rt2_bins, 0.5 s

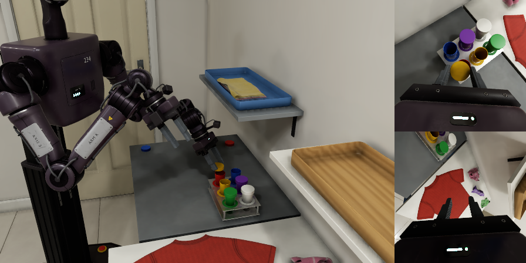R 539 -74 367, 59 2 -81, 81 3 59, 40. L 553 220 129, 56 -5 -83, -9 -100 0, 48. Base. Camera 917 -860 797, -35 84 -42, 92 38 -1

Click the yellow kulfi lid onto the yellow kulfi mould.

0 128 128 128 128 128 128 161 164 83 124 129 128 113 156 128 128 128
